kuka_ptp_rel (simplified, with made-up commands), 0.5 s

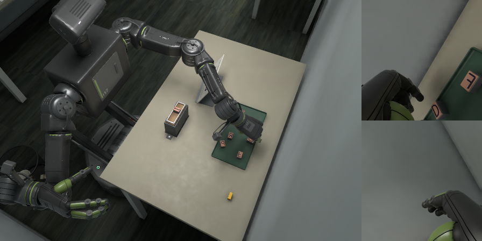R joints 34 49 47 114 -96 92 -115, 390 -414 367, 52 82 -24, 85 -49 17, 96, tips 15 -12 123, 21 106 124, 4 106 125, -13 107 122, -28 104 102. L joints 90 7 -91 51 52 -72 36, 693 90 58, 5 38 -92, -99 14 1, 30, tips 15 -16 125, 15 -78 126, 6 -43 74, -10 -41 66, -21 -39 59. Torso joints 275. Base. Camera 715 -511 1079, -26 45 -85, 89 46 -3

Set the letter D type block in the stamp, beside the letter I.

L: PTP_REL {A1 -0.77, A2 -3.66, A3 -0.08, A4 -6.79, A5 -0.40, A6 -0.08, A7 0.54}
L: GRIP(20.8)
L: SET_thumb({thumb_x 1.1, thumb_y -4.3, thumb_z 0.0})
L: SET_index({index_x 0.2, index_y 5.2, index_z 0.1})
L: SET_ring({ring_x 0.0, ring_y 1.0, ring_z -0.2})
